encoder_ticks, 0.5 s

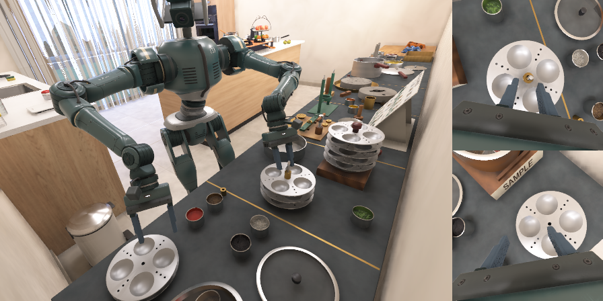R joints 91 63 -113 87 -112 48 52, 563 -426 870, 45 -12 -88, -26 -96 0, 76. L joints 78 17 -88 78 -120 69 51, 592 23 899, 41 -11 -90, -26 -97 0, 36. Torso joints 398. Base. Camera 1002 -474 1350, -72 46 -52, 57 82 -7
3083,2763,759,3041,776,2592,2643,76,2937,2238,1044,2937,677,2838,2629,36,398,0,0,2048

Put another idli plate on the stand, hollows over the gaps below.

3059,2784,747,2964,807,2545,2606,76,2968,2342,1043,3176,673,2906,2737,42,398,0,0,2048
